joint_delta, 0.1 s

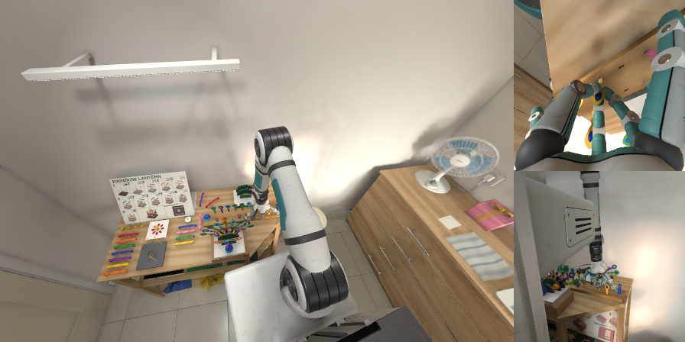R joints 3 60 109 -23 10 30, 515 -40 64, 4 -7 -100, 98 -18 5, 2, tips 0 -8 146, 106 -34 135, 7 7 148, -6 7 147, -106 -35 135. Torso joints 873. Base. Camera 19 161 1037, 63 -22 -74, -32 -95 0

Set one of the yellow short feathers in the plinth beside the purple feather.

R508464507624525369498t500502499i497501503m495496497r505496497l504501503 B500500500
